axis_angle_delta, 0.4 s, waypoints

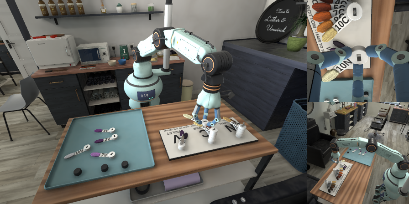R 660 160 160, 0 -1 -100, 83 -55 0, 24, tips 0 -19 145, 19 11 145, -16 10 146. Base. Camera 1087 -144 567, -83 16 -53, 21 98 -3

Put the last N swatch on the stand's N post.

position: 0.0 0.1 0.0; rotation: -0.99 -0.14 0.07 0.1; gripper: 0.9; thumb: 0.0 2.0 -1.1; index: -2.7 -1.6 -1.7; middle: 2.7 -1.5 -1.9
base: 0.1 6.0 0.0
